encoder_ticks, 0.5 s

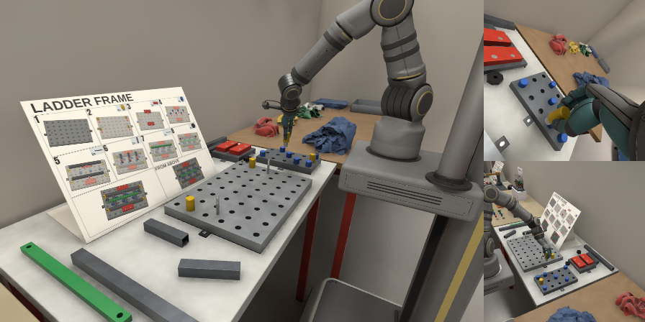R joints -57 23 -46 124 -30 45 116, 410 -17 120, 0 -1 -100, 18 -98 1, 17, tips 13 25 104, 20 54 105, 6 54 105. Torso joints 592. Base. Camera 89 883 388, 46 -81 -37, -86 -50 3
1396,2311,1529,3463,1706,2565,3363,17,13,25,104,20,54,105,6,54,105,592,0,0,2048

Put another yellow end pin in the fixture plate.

1273,2369,1646,3369,1758,2644,3427,2,14,38,99,19,48,103,5,46,102,592,0,0,2048
